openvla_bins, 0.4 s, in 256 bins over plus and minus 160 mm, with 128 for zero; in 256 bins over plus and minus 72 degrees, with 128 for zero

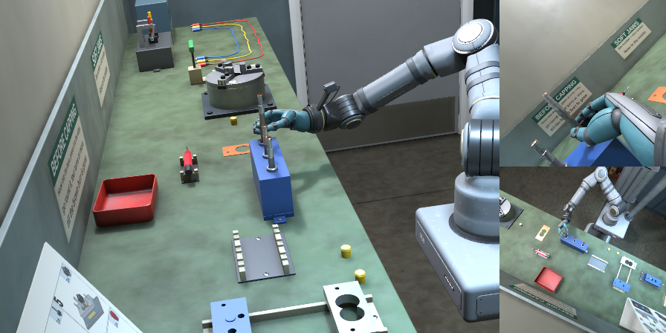R 31 -81 1476, -53 37 -77, -85 -16 51, 7, tips 13 30 105, 18 50 105, 4 50 105. Base. Camera 685, -11 -90 -42

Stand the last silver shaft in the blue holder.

128 129 129 128 128 128 0 128 126 129 128 130 129 128 129 128 128 128 128
